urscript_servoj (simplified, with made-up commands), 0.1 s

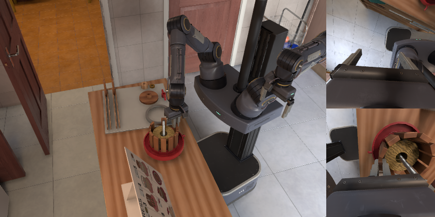R joints -25 51 12 92 -33 54 -32, 440 40 144, 0 0 -100, 100 -4 0, 10. L joints -4 -33 -10 110 -25 100 -9, 180 360 404, 0 0 -100, 0 -100 0, 110. Torso joints 531. Base. Camera 1014 874 1233, -37 -62 -69, -85 52 0
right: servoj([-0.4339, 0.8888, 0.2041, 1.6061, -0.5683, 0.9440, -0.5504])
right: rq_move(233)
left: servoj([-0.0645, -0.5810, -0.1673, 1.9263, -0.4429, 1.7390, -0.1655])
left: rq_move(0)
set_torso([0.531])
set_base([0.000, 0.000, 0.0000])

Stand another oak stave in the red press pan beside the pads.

right: servoj([-0.4330, 0.8954, 0.2018, 1.6075, -0.5707, 0.9353, -0.5486])
right: rq_move(255)
